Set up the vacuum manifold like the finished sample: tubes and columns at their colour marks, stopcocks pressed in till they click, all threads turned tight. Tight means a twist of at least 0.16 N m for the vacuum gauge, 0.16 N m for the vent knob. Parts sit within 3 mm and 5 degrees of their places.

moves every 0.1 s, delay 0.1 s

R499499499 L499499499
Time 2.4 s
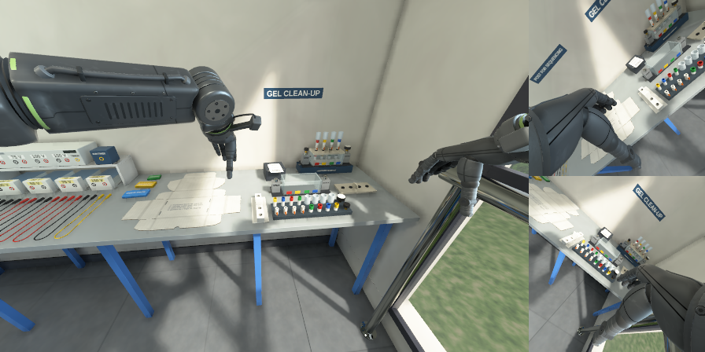C530 R580546316500600500492500600080t513490603i518589604m503590605r489590602l476588586e618520229 L479551354500600500508500400080t513510603i518411604m503410605r489410602l476412586e423507279 E496529

R499498499 L499498499
R499494499e500494501 L499494499e500495501
R499488498e500488501 L499489498e500489501
R499482498e500482500 L499482498e500482500
R499476498e500477501 L499476498e500478500
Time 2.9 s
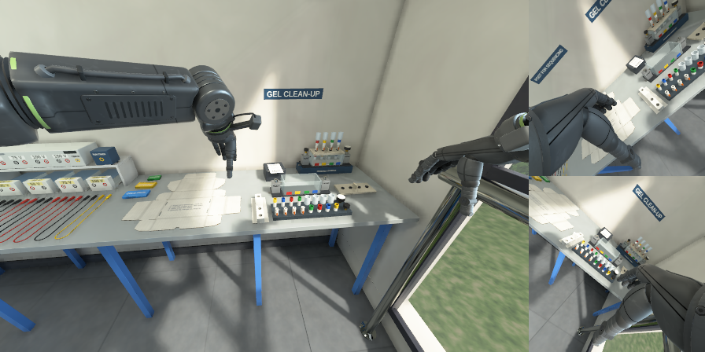C530 R580546316500600500492500600080t513490603i518589604m503590605r489590602l476588586e618519229 L479551354500600500508500400080t513510603i518411604m503410605r489410602l476412586e423506279 E496529

R499470498e499473501 L499470499e501475500
R499467499e498471501 L499467499e501473500
R499469499e499471501 L499470499e501474500
R499472499e499473501 L499472498e500474500
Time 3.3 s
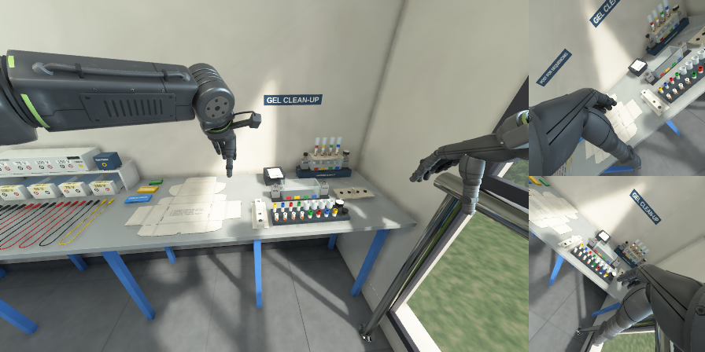C530 R580544316500600500492500600080t513490603i518589604m503590605r489590602l476588586e618518229 L479549354500600500507500400080t513510603i518411604m503410605r489410602l476412586e424506279 E496529

R499473499e500474501 L499473499e500475501
R499473499e500474501 L499473499e500475501
R499474499e500474501 L499474499e500475501
R499474498e500474501 L499474498e500474500
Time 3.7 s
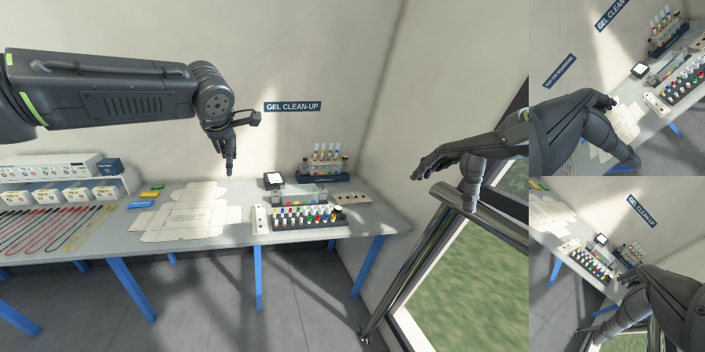C530 R580544316500600500492500600080t513490603i518589604m503590605r489590602l476588586e618519229 L479549354500600500508500400080t513510603i518411604m503410605r489410602l476412586e424507279 E496529

R499475498e500474501 L499475498e500474500
R499473498e500473501 L499473499e500474500
R499473499e500473501 L498473499e500474501
R498472499e500472501 L499473499e500474501
